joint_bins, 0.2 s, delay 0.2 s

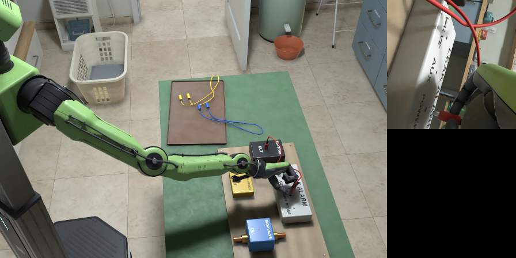R joints 23 54 39 -19 -20, 459 -810 88, -9 -88 -46, 100 -9 -3, 0, tips 17 35 106, 19 56 108, 7 45 63, -10 44 55. Torso joints 757. Base. Camera -450 -1116 1336, 54 44 -72, 60 -80 -3

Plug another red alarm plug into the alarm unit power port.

129 127 125 132 127 0 128 128 128 128 128 128 128 128 128 128 128 128 128 128 128 128
